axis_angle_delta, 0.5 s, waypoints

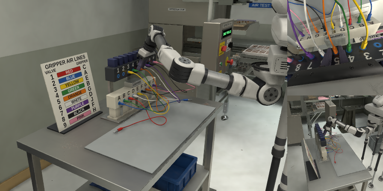R 868 -193 258, 42 -11 -90, 21 98 -1, 23. Base. Camera 347 1189 652, 32 -88 -35, -94 -34 0

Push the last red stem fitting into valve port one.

position: -3.1 2.0 2.7; rotation: 0.01 0.01 1.00 3.5
base: 0.0 0.0 0.0
